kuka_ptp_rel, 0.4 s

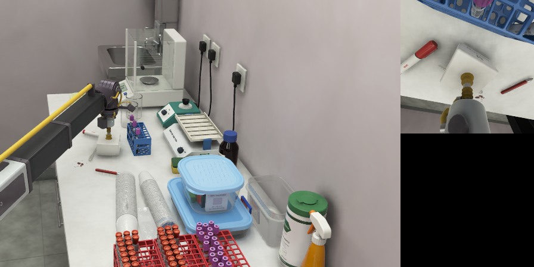R joints -12 94 207 221 0 -94 25, 938 183 53, 0 1 -100, -23 -97 -1, 0. Torso joints 550. Camera -463 -860 913, 82 39 -43, 46 -88 7

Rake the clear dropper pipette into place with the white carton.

PTP_REL {A1 -1.89, A2 -0.01, A3 3.5, A4 3.2, A5 -0.16, A6 -0.01, A7 -20.87}
